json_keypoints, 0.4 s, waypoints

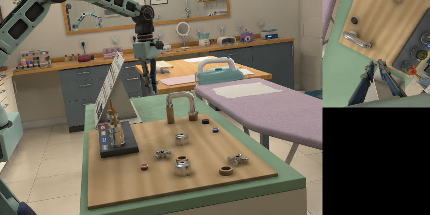R 576 279 151, 1 1 -100, -74 -67 -1, 17. Base. Camera 365 -1171 436, 16 96 -24, 98 -19 -10
{"arm": {"points": [574.2, 278.7, 271.2, 589.5, 291.7, 151.5, 562.4, 267.0, 151.0]}, "base": [0.0, 0.0, 0.000]}

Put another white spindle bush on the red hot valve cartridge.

{"arm": {"points": [421.4, 254.7, 299.9, 428.4, 268.6, 180.0, 415.6, 242.5, 179.8]}, "base": [-0.1, 0.2, 0.000]}
